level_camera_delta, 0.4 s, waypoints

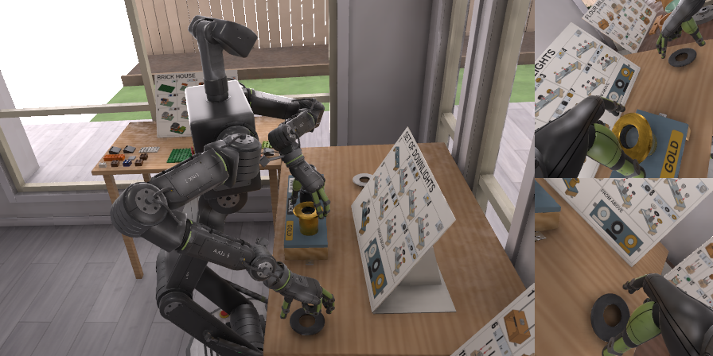R 24 881 788, -1 100 0, 99 1 15, 96, tips 15 -10 124, 24 104 125, 7 104 126, -10 40 66, -22 39 60. L 57 785 1099, -1 100 0, -72 -1 69, 96, tips 15 9 124, 24 -103 125, 6 -103 126, -10 -40 66, -21 -39 59. Base. Camera 1752, -4 52 85, 100 8 0

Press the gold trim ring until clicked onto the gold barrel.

R500500500t500500500i500500500m500500500r500500500l500500500 L501491501501500498477t500487501i500512500m500512500r500500500l501500500 B500500500
